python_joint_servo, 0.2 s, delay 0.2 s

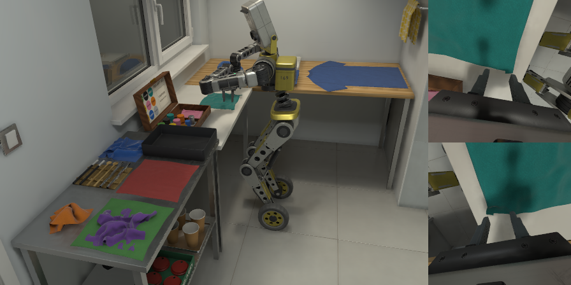R joints 83 73 -92 138 82 -86 -24, 291 -249 65, 0 0 -100, 100 -1 0, 44. L joints 80 14 -89 117 81 -94 12, 293 -9 64, 0 1 -100, -100 1 0, 44. Torso joints 357. Base. Camera -242 2148 959, 25 -84 -48, -96 -26 -5
right.servo_j([1.452, 1.276, -1.609, 2.415, 1.436, -1.500, -0.412])
right.gripper.move(0.044)
left.servo_j([1.391, 0.242, -1.550, 2.046, 1.407, -1.638, 0.214])
left.gripper.move(0.044)
torso.move(0.357)
base.move(0.000, 0.000, 0.000)

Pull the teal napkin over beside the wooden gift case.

right.servo_j([1.506, 1.253, -1.626, 2.371, 1.472, -1.509, -0.429])
right.gripper.move(0.047)
left.servo_j([1.408, 0.241, -1.531, 2.006, 1.427, -1.645, 0.172])
left.gripper.move(0.047)
